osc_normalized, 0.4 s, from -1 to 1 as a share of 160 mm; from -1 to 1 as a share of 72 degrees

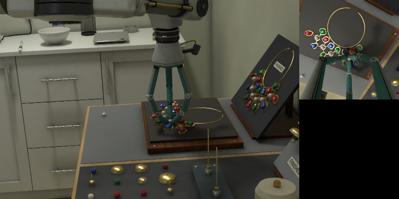R 591 -43 39, 0 0 -100, -3 -100 0, 10, tips 0 -11 199, 10 6 199, -10 6 199. Base. Camera 569 -1212 489, -2 95 -32, 100 1 -4

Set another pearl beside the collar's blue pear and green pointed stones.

[-0.049, 0.036, 0.106, 0.001, 0.000, 0.007, 0.80, 0.000, -0.032, 0.002, 0.023, 0.013, 0.003, -0.019, 0.008, 0.001, 0.000, 0.000, 0.000]
